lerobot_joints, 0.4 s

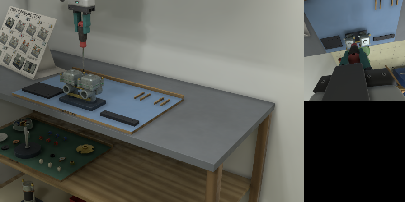R joints -61 82 86 126 -86 -98 -64, 656 -2 305, 0 0 -100, -2 -100 0, 31. Torso joints 595. Base. Camera -581 -1080 705, 78 48 -39, 53 -85 2
{"j1.pos": -61.0, "j2.pos": 82.1, "j3.pos": 86.1, "j4.pos": 126.3, "j5.pos": -85.8, "j6.pos": -98.0, "j7.pos": -63.7, "grip.pos": 33, "t1.pos": 595.2, "forward.pos": 0.0, "left.pos": 0.0, "turn_left.pos": 0.0}

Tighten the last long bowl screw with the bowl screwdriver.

{"j1.pos": -61.3, "j2.pos": 81.8, "j3.pos": 85.8, "j4.pos": 126.1, "j5.pos": -85.8, "j6.pos": -98.1, "j7.pos": -116.3, "grip.pos": 23, "t1.pos": 595.6, "forward.pos": 0.0, "left.pos": -0.2, "turn_left.pos": 0.0}
